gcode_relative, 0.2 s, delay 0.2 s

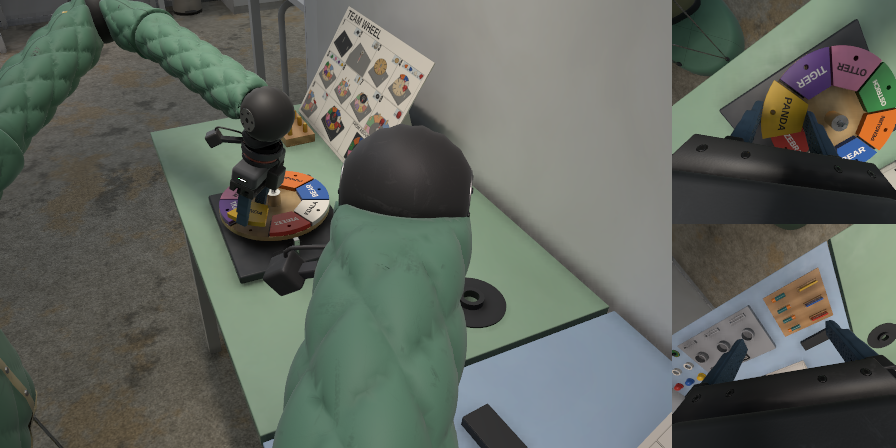R 598 -267 287, 0 0 -100, 11 99 0, 110. L 547 324 86, -19 15 -97, 62 78 0, 56. Base. Camera 474 -559 706, 21 77 -60, 97 -26 -1

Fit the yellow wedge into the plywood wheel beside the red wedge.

T2 G91 G1 X0.3 Y-0.2 Z-10.4 A0.0 B0.0 C0.0 S46.7
